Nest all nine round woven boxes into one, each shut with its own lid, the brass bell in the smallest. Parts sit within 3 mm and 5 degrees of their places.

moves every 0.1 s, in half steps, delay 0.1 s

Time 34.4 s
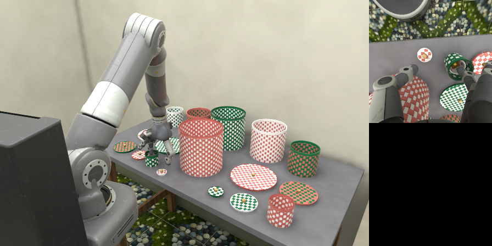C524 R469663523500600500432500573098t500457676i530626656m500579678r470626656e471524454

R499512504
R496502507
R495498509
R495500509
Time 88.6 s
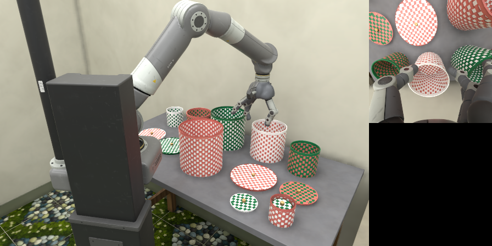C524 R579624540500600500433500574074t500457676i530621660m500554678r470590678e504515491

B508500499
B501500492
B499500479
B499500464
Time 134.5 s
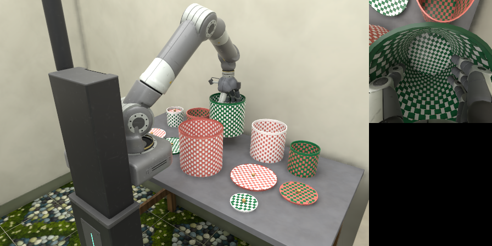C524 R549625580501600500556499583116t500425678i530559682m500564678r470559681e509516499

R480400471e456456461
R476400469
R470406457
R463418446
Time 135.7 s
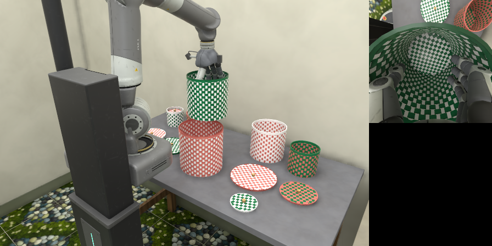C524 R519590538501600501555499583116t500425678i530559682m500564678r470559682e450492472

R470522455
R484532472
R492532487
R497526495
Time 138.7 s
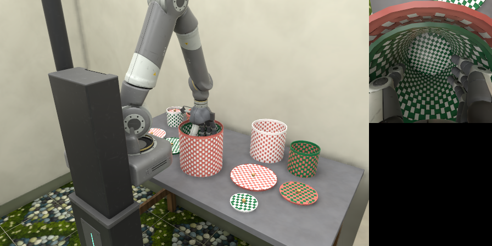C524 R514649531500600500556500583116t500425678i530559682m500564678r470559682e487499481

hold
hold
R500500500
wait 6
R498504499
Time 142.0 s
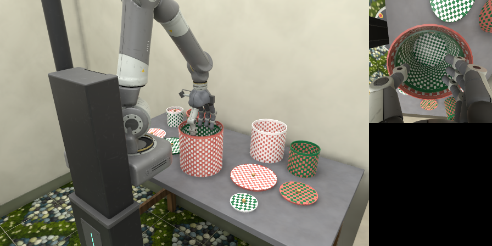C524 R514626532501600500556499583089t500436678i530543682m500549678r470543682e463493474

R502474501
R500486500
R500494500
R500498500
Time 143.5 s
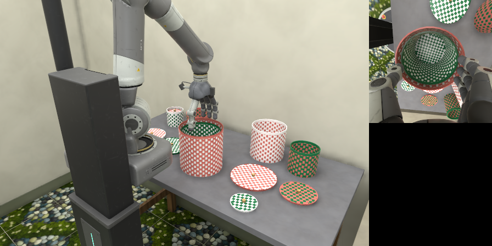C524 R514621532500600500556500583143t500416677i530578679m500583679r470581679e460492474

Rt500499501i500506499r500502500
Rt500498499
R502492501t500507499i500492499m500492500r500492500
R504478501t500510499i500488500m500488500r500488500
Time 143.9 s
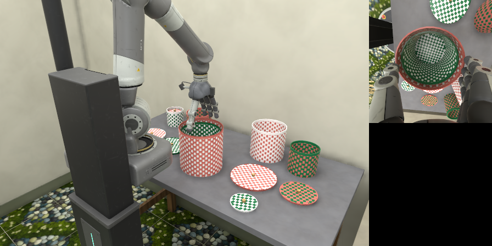C524 R514621532500600500556500583152t500409677i530590678m500590678r470590678e459492474

R516466503t500510499i500489499m500489499r500490499
R536462507500502500500t500509499i500489499m500490499r500490499
R560472515t500507500i500489500m500489500r500489500
R582490520499502502500t500507500i500488500m500488500r500488500
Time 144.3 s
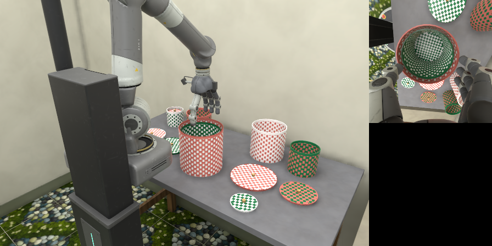C524 R519613533501600500556500583129t500422676i530572678m500574678r470574678e462492474

R594504522499504502500t500507500i500487500m500488500r500488500
R594508522500504500500t500507500i500488500m500488500r500488500
R594506522501504498500t500508499i500488500m500488500r500488500e591524504
R593506523t500509499i500488500m500488500r500488500
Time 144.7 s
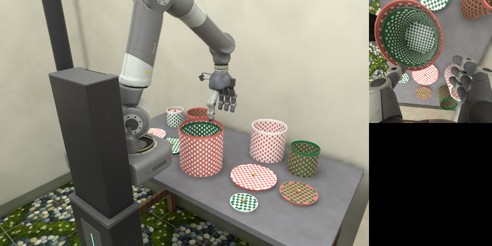C524 R540613538499600499559501581106t500430676i530557678m500559678r470559678e484497475

R596508522501504498500t500510499i500488500m500488500r500488500
R595508524501504498500t500510500i500488500m500488500r500488500
R593508523501504498500t500511500i500488500m500488500r500488500
R594508522t500511500i500488500m500488500r500488500
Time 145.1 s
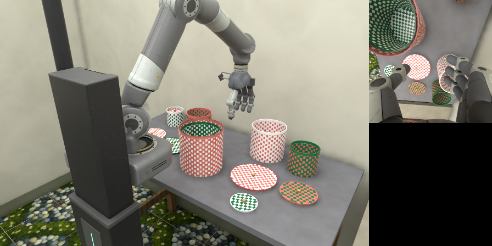C524 R561615543499600499561501579080t500440676i530543678m500544678r470544678e502506479

R594508522503502499500t500511500i500488500m500488500r500488500
R593510523503504499500t500512500i500488500m500488500r500488500
R589512522501504498500t500512500i500488500m500488500r500488500
R581516522501504498500t500512500i500488500m500488500r500488500
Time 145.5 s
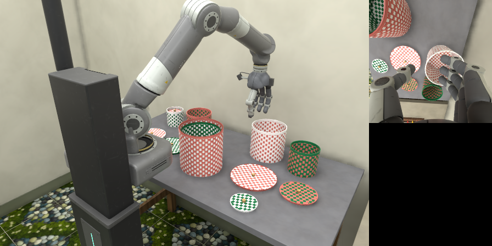C524 R582617548498600500563501578053t500454676i530528678m500529678r470530678e517517485

R564524516t500512500i500488500m500488500r500488500
R541534509t500512500i500495500m500495500r500494500
R523534505t500512500i500495500m500494500r500494500
R509528505t500512500e511514497
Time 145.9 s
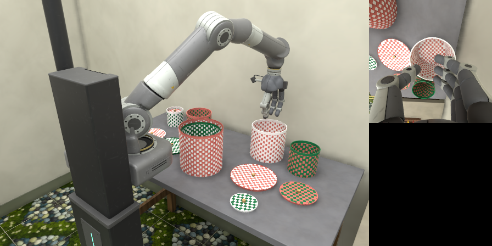C524 R594623550498600500564501577029t500466676i530517678m500518678r470518678e523525489

R501518503t500512500i500498500
R501510498501500498500t500502500i500499500
Rt500505498i500496499m500496499r500496499
R498502499t500503500i500499500m500500499r500499500
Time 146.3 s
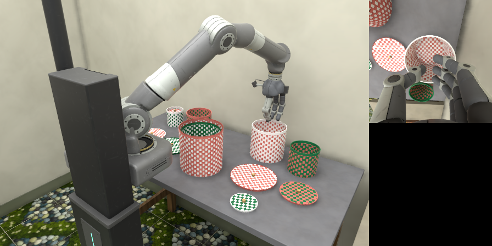C524 R596627551499600500564500577014t500477676i530514678m500515678r470515678e525528489

Rt500504500i500501500m500501500
Rt500503501r500501500
Rt500502500i500500499m500499500r500499500
Rt500509496i500495498m500495498r500495498
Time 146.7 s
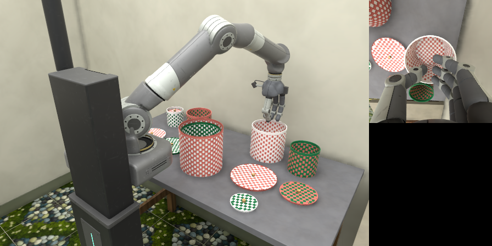C524 R596627551500600500564500577010t500481676i530514678m500514678r470514678e525527489

Rt500502500i500499500m500499500r500500499
Ri500502501m500502501r500502500
Rm500503501
Rr500502501
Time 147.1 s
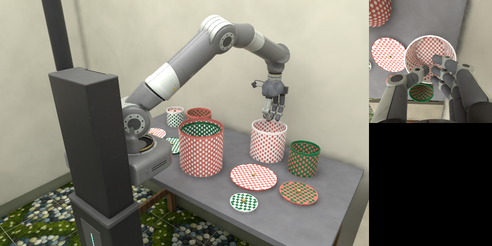C524 R596627551500600500564500577006t500484675i530513678m500513678r470513677e525527489

hold
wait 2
R500514500
R501530503
R501548503498500499500
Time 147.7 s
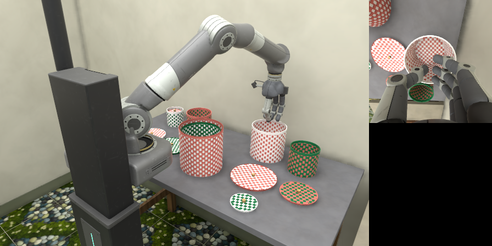C524 R596629551500600500564500577008t500483676i530514678m500515678r470514678e526529489

R500560500
R498566499
R498566499
R500564500
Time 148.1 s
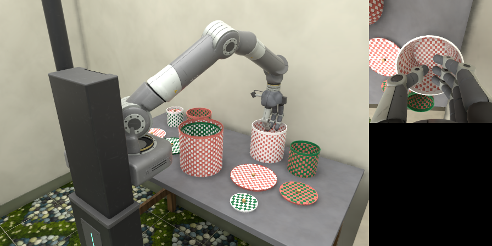C524 R596643551500600499564501577008t500483676i530514678m500515678r470514678e530534491

R500558500
R500546500
R500530500
R498514499
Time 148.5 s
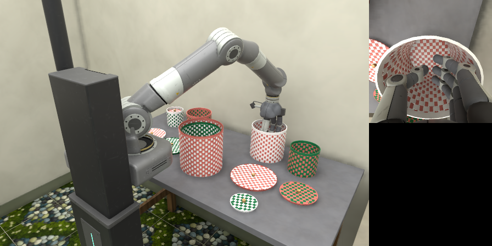C524 R596655551500600499564501577008t500483676i530514678m500515678r470514678e532539493

hold
R500498500
hold
Rt500488501i500508500m500508500r500508500
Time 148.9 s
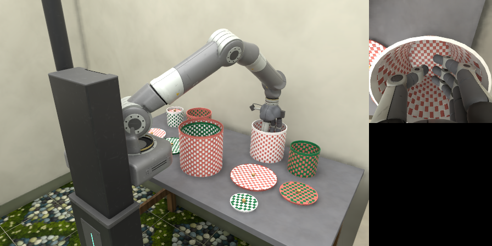C524 R596656551500600500564500577008t500483676i530514678m500515678r470514678e532539492

R500500500t500485501i500507499m500507499r500507499
Rt500484500i500508499m500508499r500507499
Rt500484500i500509500m500509500r500509500
Rt500483500i500511501m500511501r500510501
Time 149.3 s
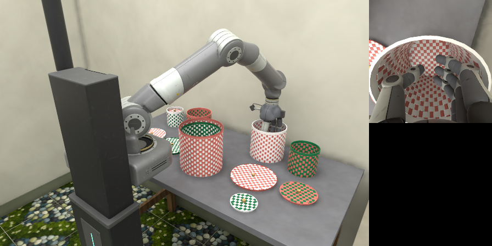C524 R596656551500600500564500577030t500469676i530522677m500522677r470522677e532539492

Rt500483499i500511501m500511501r500511501
Rt500483499i500512501m500511500
Rt500483499m500510500
Rr500510501
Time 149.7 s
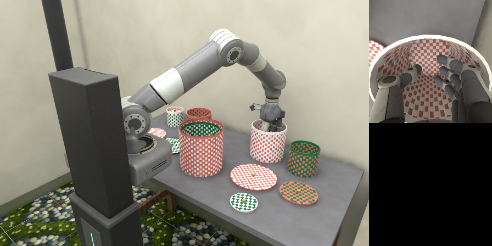C524 R596656551500600500564500577046t500466676i530523677m500536678r470522677e532539492

Rt500482499m500507500
Rm500511500
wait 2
R500486500i500511501m500506499e501496492
R500470500m500509499
R499454497m500510499r500510500
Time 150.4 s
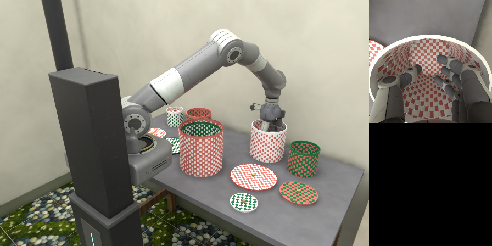C524 R596654551500600500564500577047t500466676i530523677m500537678r470522677e532538491

R492440498r500509500
R473426493m500512500
R451420489t500481500r500511501
R439418487
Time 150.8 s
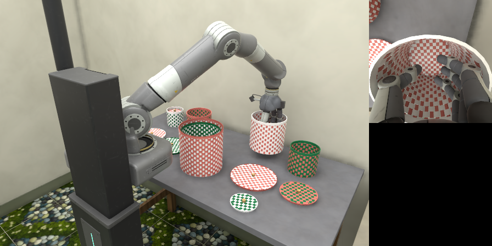C524 R593642550500600500564500577047t500466676i530523677m500536678r470521677e528530489

R436418484
R436418484
R436418484
R434420483e436448471
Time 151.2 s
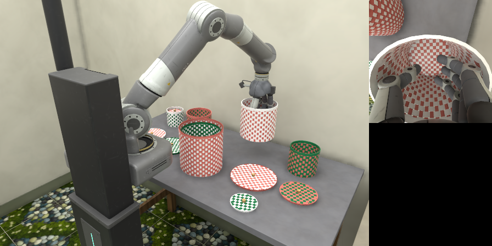C524 R579623547501600500564499577050t500464677i530523677m500537678r470521677e514515484

R432422483
R428428481
R419436483
R412446480
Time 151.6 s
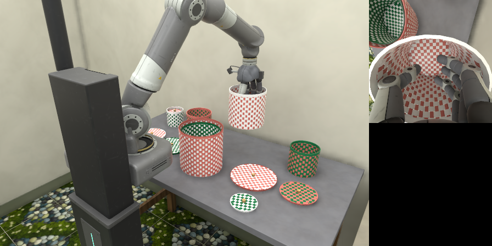C524 R562605543501600500564499577050t500464677i530523677m500538678r470521677e492501477

R407458477
R403472475
R400482477
R398490476
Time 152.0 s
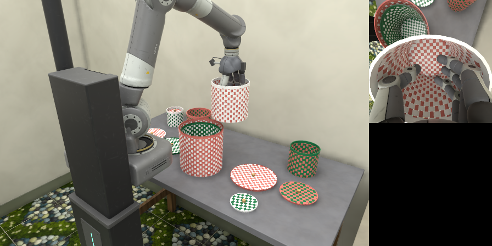C524 R541596538501600500564499577050t500464677i530523677m500538678r470521677e469493474

R400494477
R412500478
R428508481
R451522489
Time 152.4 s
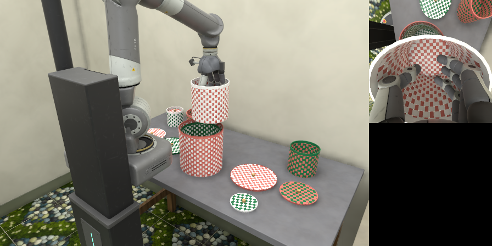C524 R522596533501600500564499577050t500464677i530523677m500538678r470521677e452492473

R471532493
R487532496
R496524499
R498516499
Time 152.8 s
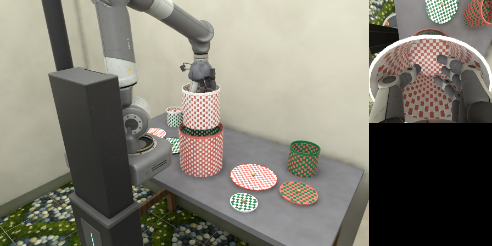C524 R514602531500600500564500577050t500464677i530523677m500538678r470521677e446492472

R498508499
hold
R500500500
hold
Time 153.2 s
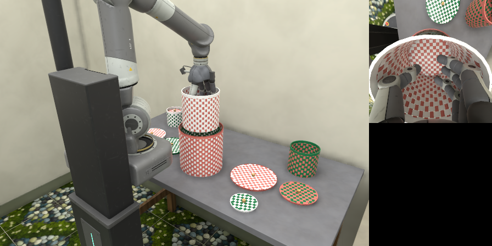C524 R514604531500600500564500577050t500464677i530523677m500538678r470521677e447492472

hold
hold
R500512500
R500526500
R498536499
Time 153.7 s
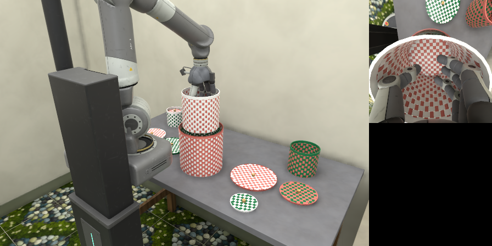C524 R514607531500600499564501577050t500464677i530523677m500538678r470521677e450492472

R498540499
R500546500
R500554500
R502560501
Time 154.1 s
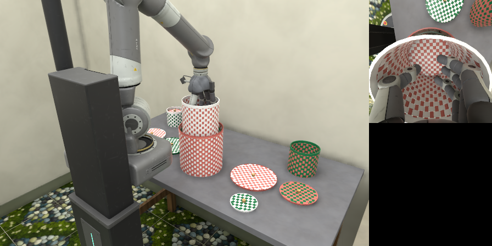C524 R514618531500600499564501577050t500464677i530523677m500538678r470521677e458492473

R500566500
R500570500503500499500
R500570500
R500568500e573516509
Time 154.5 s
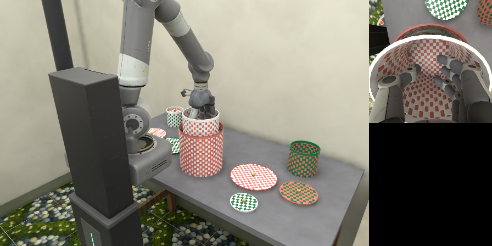C524 R514631531500600500564500577050t500464677i530524677m500538678r470521677e468493475

R500568500
R502566501
R500560500
R498544499
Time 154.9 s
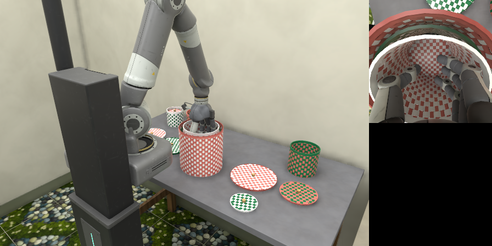C524 R514648532500600500564500577050t500464677i530524677m500538678r470521677e488499480

R498528499
R500514500
R503506499
hold
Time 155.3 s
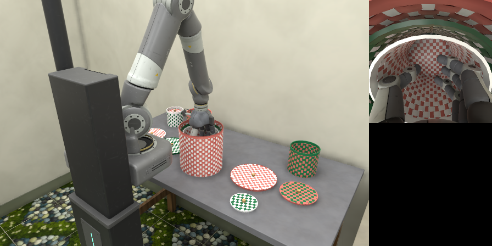C524 R514653531500600500564500577050t500464677i530524677m500538678r470521677e491501482

hold
hold
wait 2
R497506501
R497510501
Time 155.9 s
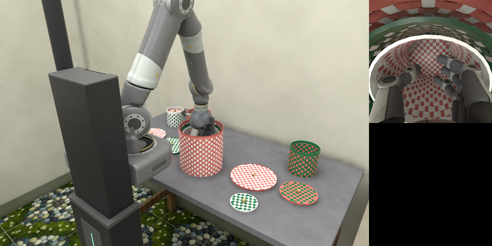C524 R514653531500600500564500577050t500464677i530524677m500538678r470521677e491501482

hold
hold
hold
Rt500506499i500493501m500490500r500493501
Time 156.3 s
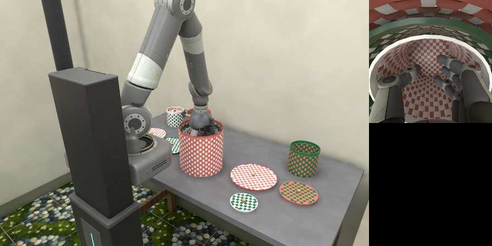C524 R514654531500600500564500577050t500464677i530524677m500538678r470521677e492501483

Rt500518498m500494502
Rr500493501
Rm500498501r500494500
Rr500498500
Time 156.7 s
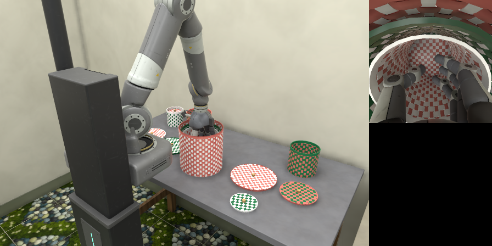C524 R514654531500600500564500577029t500479676i530517678m500532680r470515678e492501483

hold
Rr500501500
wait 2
R500486500
R500468500
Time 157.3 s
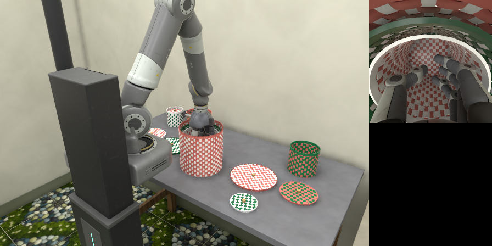C524 R514653532500600500564500577026t500482676i530517678m500531680r470514678e491501482

R498448499
R500434500
R500420500
R500414500
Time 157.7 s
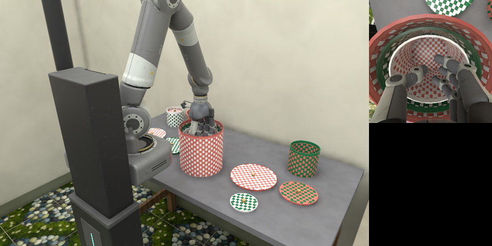C524 R514638531501600501564499577026t500482676i530517678m500531680r470514678e477495476

R500420500
R500434500
R500454500
R500470500
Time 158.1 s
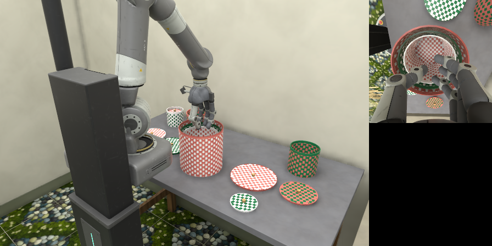C524 R514623531501600501564499577026t500482676i530517678m500531680r470514678e462492474

R502484501
R502494501
R500498500
hold
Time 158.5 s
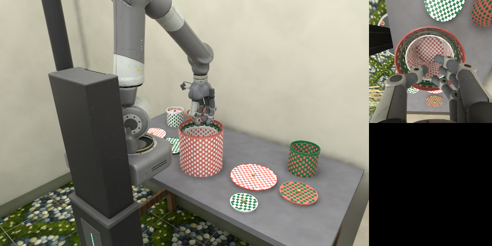C524 R514621532500600500564500577026t500482676i530517678m500531680r470514678e460492474

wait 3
Rt500485501i500508500m500494498r500507499
Ri500515503m500495498r500512502
Rt500485500i500515503r500515504
Rt500485500i500515503r500515504
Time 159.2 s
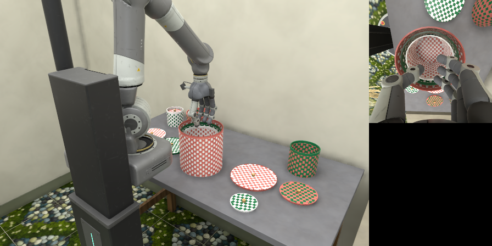C524 R514621532500600500564500577034t500469676i530529681m500527678r470525680e460492474

Ri500516502r500515503
Ri500516502r500516502
Ri500516501r500516501
Ri500516500r500516501
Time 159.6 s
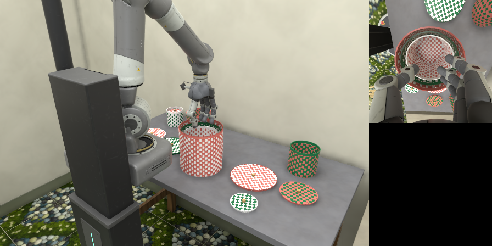C524 R514621532500600500564500577045t500459676i530548683m500526678r470544683e460492474

Ri500516499r500516500
Ri500516498r500516499
Ri500516498r500516498
Ri500516497r500516498
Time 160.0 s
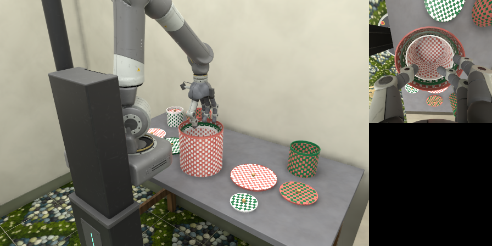C524 R514621532500600500564500577045t500458676i530568682m500526678r470564683e460492474

R501496498i500515497r500516497
R503484499i500512497r500515496
R509470499500502500500i500509498r500513497
R530464493499504502500i500507499r500509498
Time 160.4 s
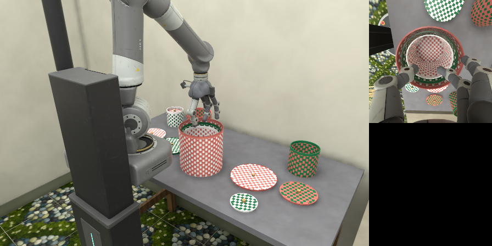C524 R515618531500600500565499576045t500458676i530584679m500526678r470583679e457492474

R553466485499506502500i500506499r500507499
R579482481497510501500i500506498r500507498
R593500479497512501500i500506498r500507498
R600508477500512500500i500506498r500507498
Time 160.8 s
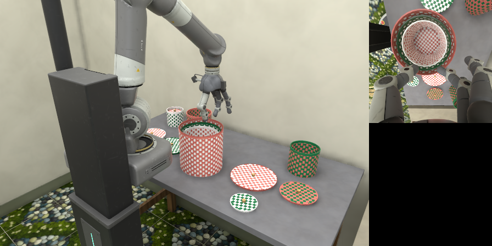C524 R531613528499600499570501572045t500458676i530592677m500526678r470592677e467493473

R600510477500512500500
R598512477498512499500i500503499r500502499e585522489
R600516477498512499500e584526487
R598518477500512500500
